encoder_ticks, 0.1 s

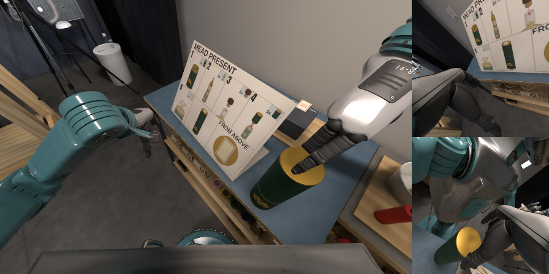R joints 88 60 -46 130 136 -92 -39, 278 -188 288, -2 0 -100, -51 86 1, 63, tips 16 -7 124, 15 99 125, 7 44 74. L joints 47 34 -41 139 28 -113 58, 433 159 124, 0 0 -100, -100 0 0, 96, tips 15 12 123, 21 -106 124, 4 -106 125. Torso joints 255. Base. Camera 162 -1 499, 58 -1 -81, -2 -100 0
3045,2726,1528,3528,3593,998,1599,63,16,-7,124,15,99,125,7,44,74,2588,2434,1578,3630,2361,763,2708,96,15,12,123,21,-106,124,4,-106,125,255,0,0,2048

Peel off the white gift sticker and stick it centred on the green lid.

3076,2744,1514,3482,3594,975,1694,43,16,7,124,15,84,125,6,44,75,2588,2433,1577,3629,2361,763,2708,96,15,12,123,21,-106,124,4,-106,125,255,0,0,2048
